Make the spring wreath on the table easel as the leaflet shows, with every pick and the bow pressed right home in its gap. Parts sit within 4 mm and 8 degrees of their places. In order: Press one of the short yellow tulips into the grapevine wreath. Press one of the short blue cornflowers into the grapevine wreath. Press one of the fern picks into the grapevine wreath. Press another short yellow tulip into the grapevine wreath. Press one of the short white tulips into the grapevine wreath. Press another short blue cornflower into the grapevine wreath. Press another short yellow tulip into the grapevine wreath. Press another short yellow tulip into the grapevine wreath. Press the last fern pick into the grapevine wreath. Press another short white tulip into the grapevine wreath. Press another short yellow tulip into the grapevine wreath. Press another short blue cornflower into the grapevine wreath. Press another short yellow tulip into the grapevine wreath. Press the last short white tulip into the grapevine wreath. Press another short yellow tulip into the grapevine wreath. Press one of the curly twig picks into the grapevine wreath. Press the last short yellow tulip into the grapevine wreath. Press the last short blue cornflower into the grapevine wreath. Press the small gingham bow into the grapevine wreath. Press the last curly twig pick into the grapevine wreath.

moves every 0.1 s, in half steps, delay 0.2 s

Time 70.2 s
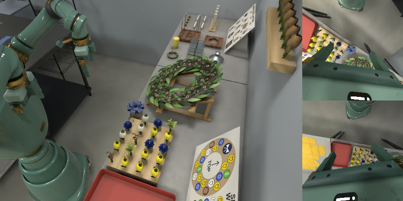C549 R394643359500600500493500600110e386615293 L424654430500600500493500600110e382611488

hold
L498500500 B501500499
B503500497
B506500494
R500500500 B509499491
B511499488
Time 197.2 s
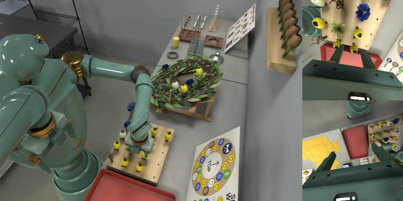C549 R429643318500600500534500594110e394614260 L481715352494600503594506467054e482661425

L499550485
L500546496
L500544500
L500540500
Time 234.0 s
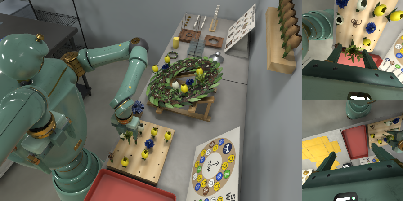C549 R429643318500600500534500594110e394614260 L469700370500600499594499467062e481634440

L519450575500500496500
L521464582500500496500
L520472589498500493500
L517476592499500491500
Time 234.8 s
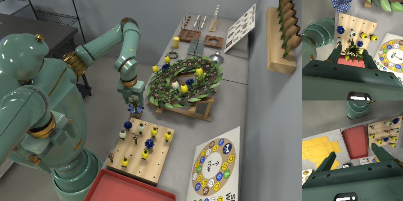C549 R429643318500600500534500594110e394614260 L476682402509599496594490467062e468629475

L516480595498500489500
L514482595498500489500
L514486595498500489500
L513488597498498489500
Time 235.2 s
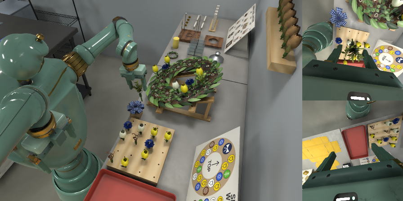C549 R429643318500600500534500594110e394614260 L480677422517598492593482467062e454636493

L511492596498498489500
L509496597498500489500
L508500599498500489500
L507502601498498489500e423568523
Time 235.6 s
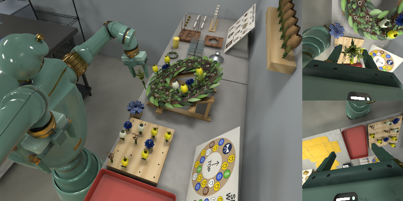C549 R429643318500600500534500594110e394614260 L482675442525596490591473468062e439648505

L508504599498498489500
L509508597497500490500
L509510597499500491500e446556501
L509508597499498491500
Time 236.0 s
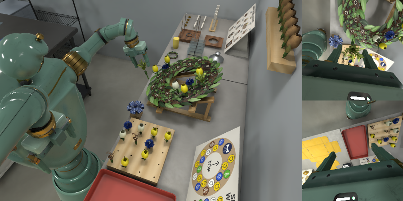C549 R429643318500600500534500594110e394614260 L484675462533594487588465469062e423661510

L508510595498498493500
L510516593500498496500e475542493
L516528589500500496500
L526542580500500496500e486536491
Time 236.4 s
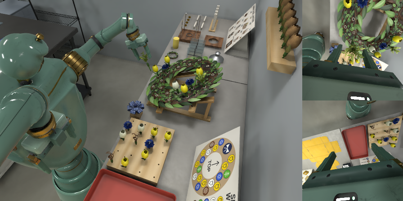C549 R429643318500600500534500594110e394614260 L485677481538591484586459470062e413672510

L530560558
L531570537
L532570516e495526490
L531564503
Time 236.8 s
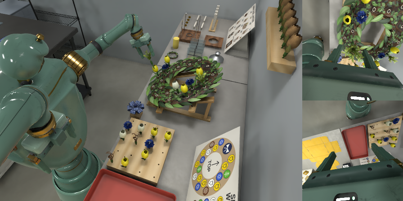C549 R429643318500600500534500594110e394614260 L491687495539590483585457470062e411679508

L524556498e493512495
L518548496501498498500e492508499
L514540497
L512532496e496500500
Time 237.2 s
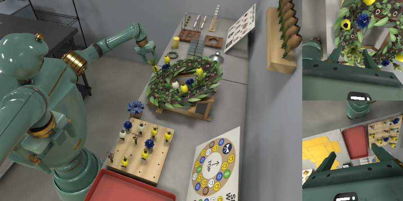C549 R429643318500600500534500594110e394614260 L497699496540590484585457470062e411683507

L510524497
L504516500e494490504
hold
L500500500
